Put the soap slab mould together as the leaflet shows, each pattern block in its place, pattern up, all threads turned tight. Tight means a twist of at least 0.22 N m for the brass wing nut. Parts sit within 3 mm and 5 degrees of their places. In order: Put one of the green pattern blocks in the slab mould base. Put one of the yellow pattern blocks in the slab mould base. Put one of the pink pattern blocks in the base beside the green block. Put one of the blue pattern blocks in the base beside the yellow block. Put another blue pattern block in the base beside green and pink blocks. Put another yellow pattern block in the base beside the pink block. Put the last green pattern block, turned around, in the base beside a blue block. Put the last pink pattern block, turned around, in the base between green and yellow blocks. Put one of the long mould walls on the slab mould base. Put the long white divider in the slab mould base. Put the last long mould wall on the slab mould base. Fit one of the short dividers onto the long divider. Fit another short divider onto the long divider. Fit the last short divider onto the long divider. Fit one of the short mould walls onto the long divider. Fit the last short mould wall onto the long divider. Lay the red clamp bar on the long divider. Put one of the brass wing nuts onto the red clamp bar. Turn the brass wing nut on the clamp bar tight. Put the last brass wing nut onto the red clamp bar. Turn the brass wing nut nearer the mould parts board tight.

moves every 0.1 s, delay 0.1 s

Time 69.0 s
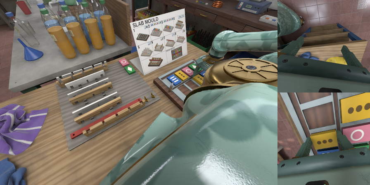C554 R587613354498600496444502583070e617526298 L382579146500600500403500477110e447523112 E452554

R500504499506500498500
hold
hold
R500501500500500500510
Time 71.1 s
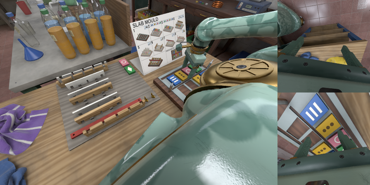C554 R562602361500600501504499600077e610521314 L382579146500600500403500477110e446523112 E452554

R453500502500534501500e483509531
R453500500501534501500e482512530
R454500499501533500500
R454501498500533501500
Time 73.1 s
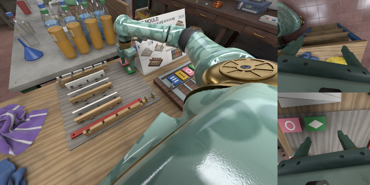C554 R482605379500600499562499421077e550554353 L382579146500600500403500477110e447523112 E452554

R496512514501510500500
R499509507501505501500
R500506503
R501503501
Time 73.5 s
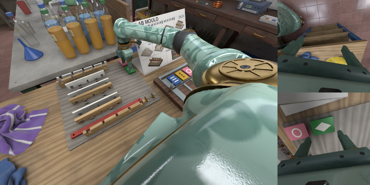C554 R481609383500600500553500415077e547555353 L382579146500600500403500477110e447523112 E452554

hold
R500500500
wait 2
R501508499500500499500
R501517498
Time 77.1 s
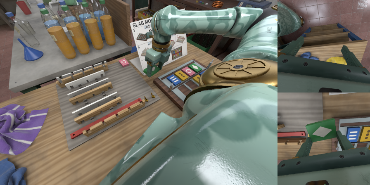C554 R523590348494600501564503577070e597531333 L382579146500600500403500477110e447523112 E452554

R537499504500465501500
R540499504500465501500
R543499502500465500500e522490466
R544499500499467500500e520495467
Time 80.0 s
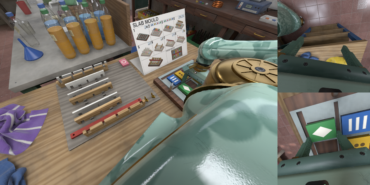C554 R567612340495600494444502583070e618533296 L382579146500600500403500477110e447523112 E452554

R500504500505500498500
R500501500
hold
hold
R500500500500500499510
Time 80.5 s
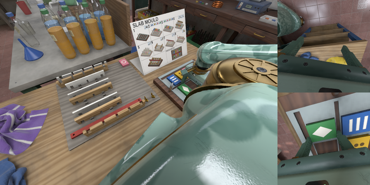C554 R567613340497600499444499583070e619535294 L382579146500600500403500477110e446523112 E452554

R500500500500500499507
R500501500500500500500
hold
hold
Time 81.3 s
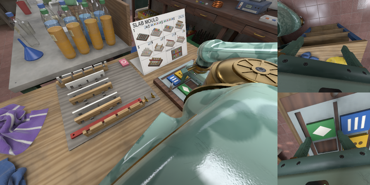C554 R566609341498600500446499584077e619532294 L382579146500600500403500477110e446523112 E452554

R479461511500516500508e494486518
R468465517500523500500e488486534
R461474521500528500500e483490544
R460485517500528500500e481495544
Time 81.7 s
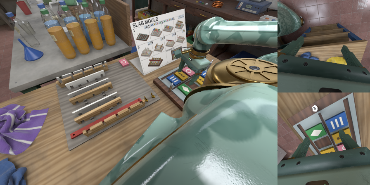C554 R554594347498600500475499597085e614527307 L382579146500600500403500477110e446523112 E452554

R461493511500526500500e480500540
R459497506500528500500e479506539
R455499502500531500500
R454500500501533500500
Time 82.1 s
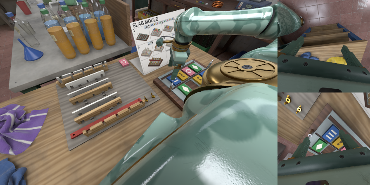C554 R536592350499600500517500599085e604529325 L382579146500600500403500477110e446523112 E452554

R456501500501534500500
R459500503500535501500
R461500507500535501500
R463500513500535500500
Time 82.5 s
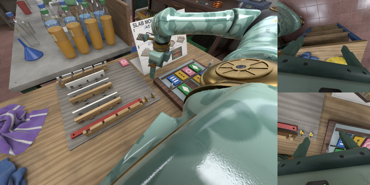C554 R518592352500600501563500578085e590537339 L382579146500600500403500477110e446523112 E452554

R463501517500535500500
R463500521501535500500
R464500524501535500500
R466500526500534500500
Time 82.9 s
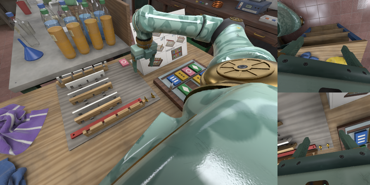C554 R502592360501600500593499536085e573545349 L382579146500600500403500477110e447523112 E452554

R468500528500534500500
R469500530501535500500
R469500531502535500500
R470500534502535501500
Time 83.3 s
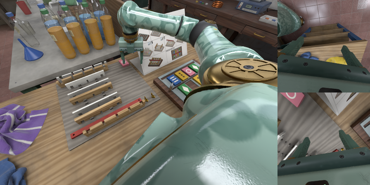C554 R488592373501600500599499485085e556548354 L382579146500600500403500477110e447523112 E452554

R472501536501535501500
R474505538501534500500
R475509539501534500500
R477519538502532500500
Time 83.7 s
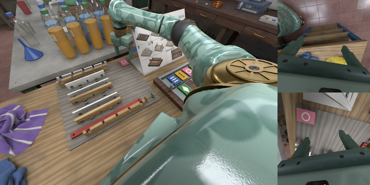C554 R476594389501600498579498438085e538548355 L382579146500600500403500477110e447523112 E452554

R481528536502529500500
R488532526502521501500
R494530516502512501500
R499521509502506500500
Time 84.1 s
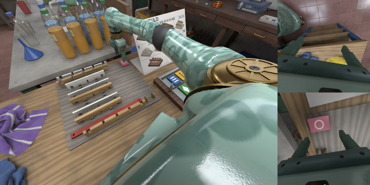C554 R469607399500600498555498417085e523551352 L382579146500600500403500477110e447523112 E452554

R501513505
R501507503
R501504501
hold
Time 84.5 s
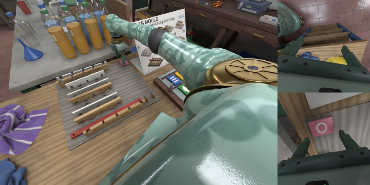C554 R469611401501600500553499415085e521553351 L382579146500600500403500477110e447523112 E452554

hold
hold
hold
R499507501
R499514501
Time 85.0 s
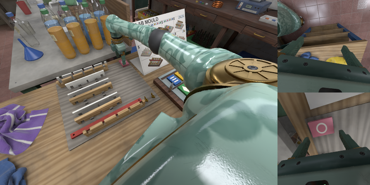C554 R469612401500600500553500415085e520553351 L382579146500600500403500477110e446523112 E452554

R499516501
R500514501500501501500
R501508500
hold
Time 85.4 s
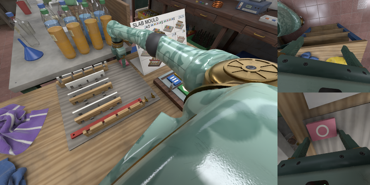C554 R469618401500600500553500415085e519556349 L382579146500600500403500477110e447523112 E452554

hold
R500500499500500500473
hold
hold
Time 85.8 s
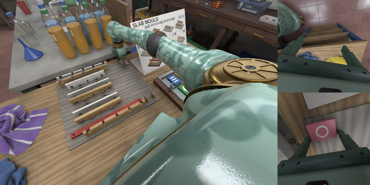C554 R469618401500600500553500415070e519556350 L382579146500600500403500477110e447523112 E452554

hold
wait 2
R500488499500499500500
R500474498500497500500
R502459492500493500500
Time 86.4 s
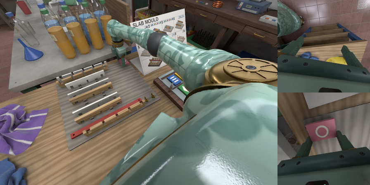C554 R469613401500600500554500416070e521554350 L382579146500600500403500477110e447523112 E452554

R504451485500487500500e526480510
R508452477500480500500
R511460469500473500500
R515474466500469499500
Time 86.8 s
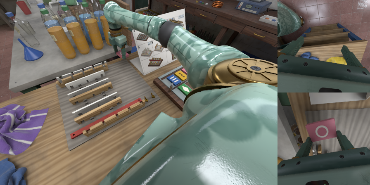C554 R472594391499600502576502435070e535547354 L382579146500600500403500477110e447523112 E452554

R519487465499466499500
R521495466499465500500
R524498468499465500500
R527499469499466500500
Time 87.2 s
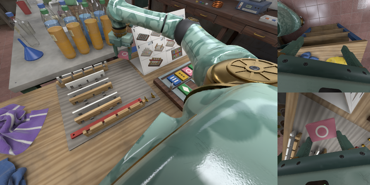C554 R481590377499600502598502480070e550547354 L382579146500600500403500477110e447523112 E452554

R529500471499466500500
R532500473500465500500
R535499475500465500500
R538499476499465500500
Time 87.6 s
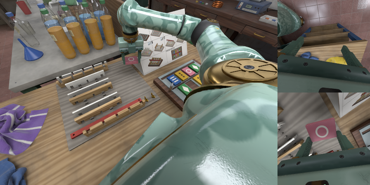C554 R494590365497600503595502531070e566546351 L382579146500600500403500477110e447523112 E452554

R540499478499465500500
R542499481499465501500
R545499483499466501500
R548499485499466500500
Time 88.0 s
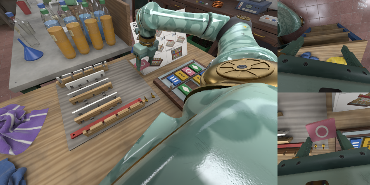C554 R512590357495600501567503574070e586539342 L382579146500600500403500477110e447523112 E452554

R551499488499465500500
R554499491499465501500
R557499493499465501500
R560498495499465500500e534481452
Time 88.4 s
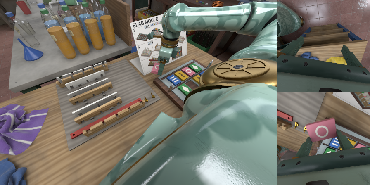C554 R535590352495600497521504598070e603526325 L382579146500600500403500477110e447523112 E452554

R563499495499466500500e530489450
R565504494499466500500e526496450
R565510492499466500500e521503452
R560519494499469499500e516510461
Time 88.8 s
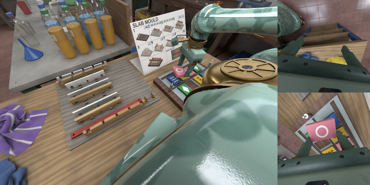C554 R562592350495600494471504596070e615524303 L382579146500600500403500477110e446523112 E452554

R553527497499474499500e511516472
R538529499499482499500e507516484
R523527500500489499500e503514493
R512519500500495499500
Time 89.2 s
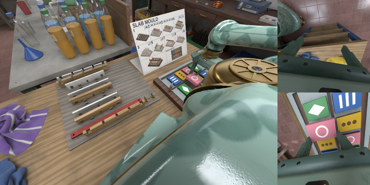C554 R579604349497600492445505584070e618531295 L382579146500600500403500477110e446523112 E452554

R505512500500498499500
R501507500
R500503501
R500501501
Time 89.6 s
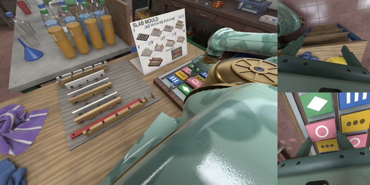C554 R580608349498600492444506583070e618532295 L382579146500600500403500477110e447523112 E452554

R500500500
hold
hold
R500505500500500502500
R500510499500500504500
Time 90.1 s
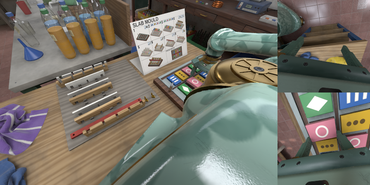C554 R580608349498600492444505583070e618532295 L382579146500600500403500477110e447523112 E452554

R500510500
R501506500
R500502501
R500501503501500499500
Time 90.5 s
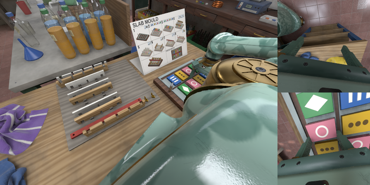C554 R580612349495600492444504583070e619534295 L382579146500600500403500477110e447523112 E452554

R500502502505500498500e501504496
R500504500508500497500
hold
hold
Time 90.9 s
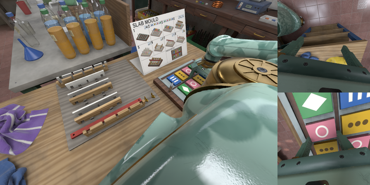C554 R580614350498600500444499583070e619535293 L382579146500600500403500477110e446523112 E452554

R500500500500500500500
hold
hold
R500500500500500500510
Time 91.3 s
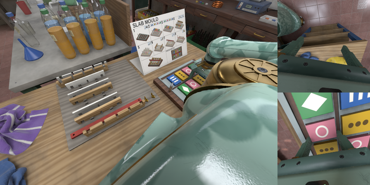C554 R580614349498600500444499583070e619535292 L382579146500600500403500477110e446523112 E452554

R500500500500500500505
hold
hold
R500500500
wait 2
R498489501
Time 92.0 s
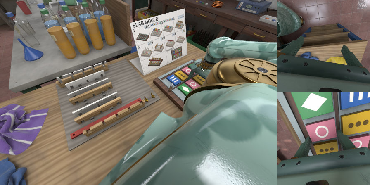C554 R580614349498600500444499583075e619535292 L382579146500600500403500477110e446523112 E452554

R493477503e499492502
R481471507500501499500e497490512
R468471513500502499460e493490526
R457479516500502500460e488492538
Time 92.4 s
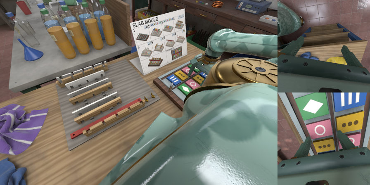C554 R574604352499600501445499583075e618531298 L382579146500600500403500477110e446523112 E452554

R452488518500502500460e483497546
R450496519499502499476e478503551
R451501518e474507549
R458504515500501500500
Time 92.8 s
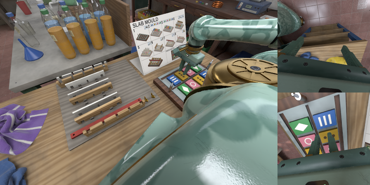C554 R554599359500600499447501585021e608532319 L382579146500600500403500477110e446523112 E452554

R467504512
R479504507501501500500
R489504504
R495503502
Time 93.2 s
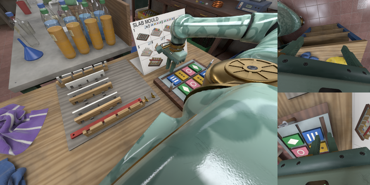C554 R542601364501600500449500586021e602533328 L382579146500600500403500477110e447523112 E452554

R498502501
hold
hold
hold
